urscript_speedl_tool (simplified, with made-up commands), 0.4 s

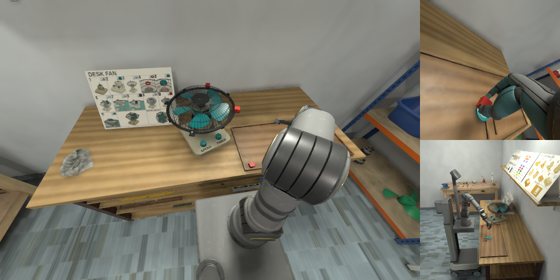R 358 493 415, 1 100 0, 55 0 84, 10, tips 12 23 104, 13 52 106, 5 38 52. Base. Head -9 53. Camera 607, 0 79 61, 100 0 0

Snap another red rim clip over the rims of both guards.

speedl(in_tool([0.130, -0.031, -0.067, 0.00, 0.01, -0.72]), a=5)
rq_move(255)
set_thumb([0.000, 0.000, 0.000])
set_index([0.000, 0.000, 0.000])
set_middle([0.000, 0.000, 0.000])
set_base([0.000, 0.000, 0.000])
set_head([0.00, 0.00])
